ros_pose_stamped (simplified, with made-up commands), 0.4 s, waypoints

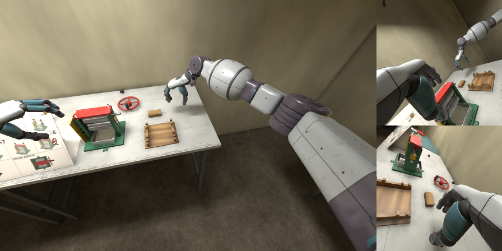R 861 65 117, 0 3 -100, 34 94 3, 70, tips 21 13 153, 34 103 155, 9 103 154. L 538 499 264, 45 -28 -85, -72 45 -53, 71, tips 21 -12 153, 34 -104 155, 9 -104 154. Base. Head 0 48. Camera 173 -2 658, 67 0 -74, 0 -100 0
right_pose: {position: {x: 0.8607, y: 0.0653, z: 0.1174}, orientation: {x: -0.171, y: -0.985, z: -0.014, w: 0.001}}
right_gripper: {position: 0.0697}
right_thumb: {thumb_x: 0.0212, thumb_y: 0.0128, thumb_z: 0.1532}
right_index: {index_x: 0.0335, index_y: 0.1027, index_z: 0.1549}
right_middle: {middle_x: 0.0090, middle_y: 0.1030, middle_z: 0.1544}
left_pose: {position: {x: 0.5380, y: 0.4994, z: 0.2639}, orientation: {x: -0.464, y: 0.842, z: -0.242, w: 0.133}}
left_gripper: {position: 0.0711}
left_thumb: {thumb_x: 0.0212, thumb_y: -0.0122, thumb_z: 0.1535}
left_index: {index_x: 0.0336, index_y: -0.1036, index_z: 0.1547}
left_middle: {middle_x: 0.0090, middle_y: -0.1038, middle_z: 0.1542}
base: {forward: 0.0000, left: 0.0000, turn_left: 0.000}
head: {pan: 0.000, tilt: 0.835}

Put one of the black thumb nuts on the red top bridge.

right_pose: {position: {x: 0.8614, y: 0.0663, z: 0.1164}, orientation: {x: -0.171, y: -0.985, z: -0.013, w: 0.001}}
right_gripper: {position: 0.0702}
right_thumb: {thumb_x: 0.0213, thumb_y: 0.0126, thumb_z: 0.1532}
right_index: {index_x: 0.0335, index_y: 0.1024, index_z: 0.1549}
right_middle: {middle_x: 0.0089, middle_y: 0.1038, middle_z: 0.1544}
left_pose: {position: {x: 0.5390, y: 0.5003, z: 0.2627}, orientation: {x: -0.464, y: 0.842, z: -0.243, w: 0.132}}
left_gripper: {position: 0.0713}
left_thumb: {thumb_x: 0.0214, thumb_y: -0.0117, thumb_z: 0.1535}
left_index: {index_x: 0.0336, index_y: -0.1041, index_z: 0.1547}
left_middle: {middle_x: 0.0090, middle_y: -0.1036, middle_z: 0.1542}
base: {forward: 0.0468, left: 0.0629, turn_left: 0.126}
